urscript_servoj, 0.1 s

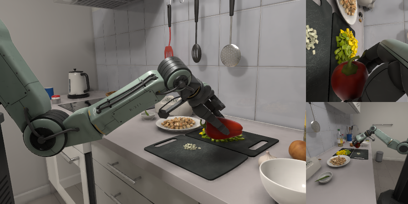R joints 98 20 99 33 -72 -90, 94 -666 1008, -18 -66 -73, 95 -31 5, 54, tips 20 19 149, 31 93 150, 8 92 149, -14 51 67. Torso joints 704. Camera -528 -320 1228, 96 -20 -20, -21 -98 -4
servoj([1.7076, 0.3531, 1.7242, 0.5798, -1.2637, -1.5704])
rq_move(135)
set_thumb([0.020, 0.019, 0.149])
set_index([0.031, 0.093, 0.150])
set_middle([0.008, 0.092, 0.149])
set_ring([-0.014, 0.051, 0.067])
set_torso([0.704])

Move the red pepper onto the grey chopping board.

servoj([1.7452, 0.2587, 1.8285, 0.5921, -1.2922, -1.5870])
rq_move(168)
set_thumb([0.020, 0.031, 0.147])
set_index([0.030, 0.087, 0.149])
set_middle([0.008, 0.087, 0.149])
set_ring([-0.013, 0.051, 0.067])
